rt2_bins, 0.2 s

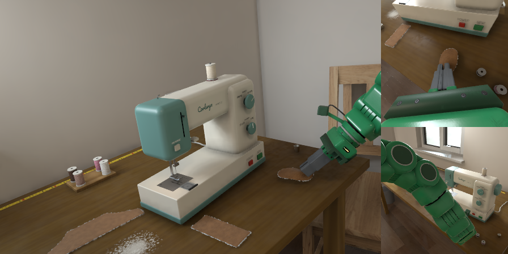R 581 435 786, 9 75 -65, 99 -12 0, 4. Camera -183 637 1192, 94 10 -32, 6 -99 -14

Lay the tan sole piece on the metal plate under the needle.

0 113 150 143 127 130 115 243
